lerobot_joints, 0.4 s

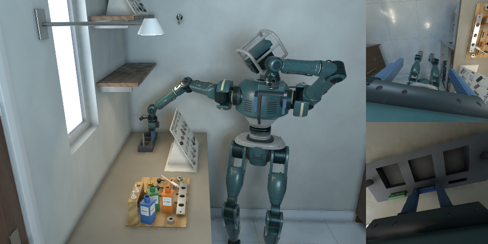R joints 83 124 -128 65 -65 53 4, -39 -736 851, 0 -1 -100, -96 -29 1, 41. L joints 134 22 -103 88 -50 97 -116, 411 68 1261, 0 0 -100, 0 -100 0, 110. Torso joints 447. Base. Camera 1791 145 1683, -89 -32 -34, -33 94 -1
{"right_j1.pos": 83.2, "right_j2.pos": 123.9, "right_j3.pos": -127.5, "right_j4.pos": 64.7, "right_j5.pos": -64.7, "right_j6.pos": 53.2, "right_j7.pos": 4.5, "right_grip.pos": 37, "left_j1.pos": 133.5, "left_j2.pos": 22.1, "left_j3.pos": -102.6, "left_j4.pos": 88.1, "left_j5.pos": -50.3, "left_j6.pos": 96.6, "left_j7.pos": -116.1, "left_grip.pos": 100, "t1.pos": 446.6, "forward.pos": 0.0, "left.pos": 0.0, "turn_left.pos": 0.0}

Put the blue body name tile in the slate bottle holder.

{"right_j1.pos": 83.8, "right_j2.pos": 123.7, "right_j3.pos": -128.5, "right_j4.pos": 64.5, "right_j5.pos": -64.6, "right_j6.pos": 52.8, "right_j7.pos": 4.3, "right_grip.pos": 49, "left_j1.pos": 133.5, "left_j2.pos": 22.1, "left_j3.pos": -102.6, "left_j4.pos": 88.1, "left_j5.pos": -50.3, "left_j6.pos": 96.6, "left_j7.pos": -116.1, "left_grip.pos": 100, "t1.pos": 446.6, "forward.pos": 0.0, "left.pos": 0.0, "turn_left.pos": 0.0}
